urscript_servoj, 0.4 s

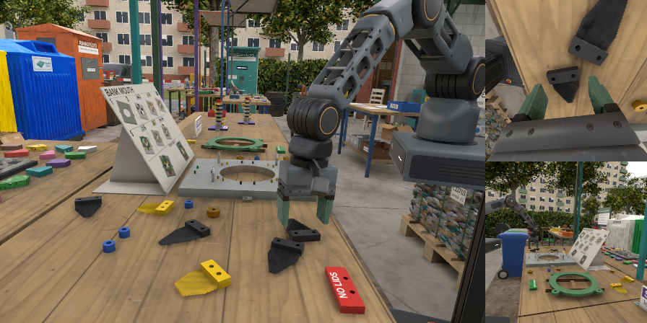R joints -54 57 79 -1 43 -64, 384 436 46, 1 0 -100, 88 47 1, 70. Torso joints 589. Base. Camera 327 1011 302, 29 -92 -26, -95 -31 3
servoj([-0.9344, 1.0005, 1.3779, -0.0102, 0.7535, -1.1169])
rq_move(65)
set_torso([0.589])
set_base([0.000, 0.000, 0.0000])

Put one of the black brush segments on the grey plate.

servoj([-0.9387, 1.0528, 1.3636, -0.0108, 0.7164, -1.1123])
